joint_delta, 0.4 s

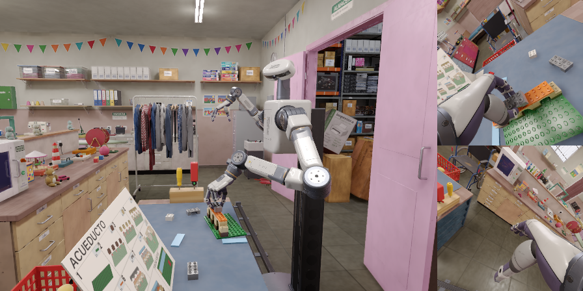R joints -44 73 89 122 92 -98 15, 340 -477 451, 0 0 -100, 100 0 0, 96, tips 15 -12 123, 21 106 124, 4 106 125, -13 107 122, -28 104 102. L joints -6 50 -15 132 17 -78 54, 422 295 113, 1 0 -100, -98 -22 -1, 26, tips 15 -25 124, 24 -67 125, 6 -67 125, -10 -43 56, -22 -42 51. Torso joints 800. Base. Camera 491 1399 522, -7 -99 -13, -100 7 0

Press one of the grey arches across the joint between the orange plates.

L488496496495481515503485t502483496i499509498m500508497r500500500l500500500 B500500500
